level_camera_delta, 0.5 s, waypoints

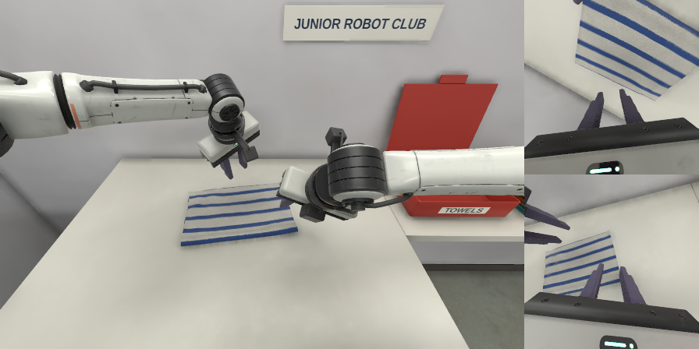R 73 391 351, -15 83 54, 94 30 -19, 38. L -70 383 479, -1 91 41, -75 27 -61, 38. Base. Head 0 40. Camera 1248, 0 64 76, 100 0 0

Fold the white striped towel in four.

R503512478510477483500 L553510502502532519500 B500500500 E500500
